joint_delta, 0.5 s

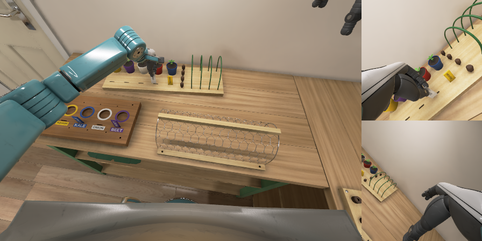R joints 81 47 -29 107 61 -113 35, 502 -309 388, 0 0 -100, 100 0 0, 96, tips 15 -12 123, 21 106 124, 4 106 125. L joints 69 21 -63 71 36 -67 44, 651 138 91, 0 0 -100, -100 4 0, 0, tips 15 -40 124, 23 -55 125, 6 -55 125. Torso joints 322. Base. Head 2 58. Camera 132 1 543, 53 1 -85, 3 -100 0

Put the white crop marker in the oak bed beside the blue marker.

R499500500500500500500500 L417714521804508463561500t501495498i500502499m500502499
